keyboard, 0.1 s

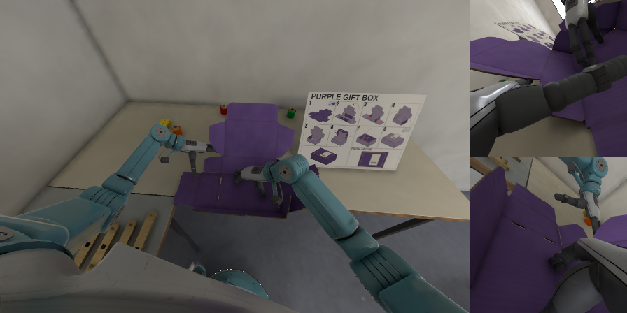R 54 539 297, -2 100 2, -85 -3 53, 96, tips 15 -13 123, 21 105 124, 4 105 125. L -125 550 426, 28 96 -8, -93 25 -29, 96, tips 118 -9 61, 27 -149 89, 4 -153 102. Base. Head 17 50. Camera 1334, 0 77 64, 100 0 0

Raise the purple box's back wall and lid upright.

L> a1 r7 s9 q1 j1 index 1 1 1
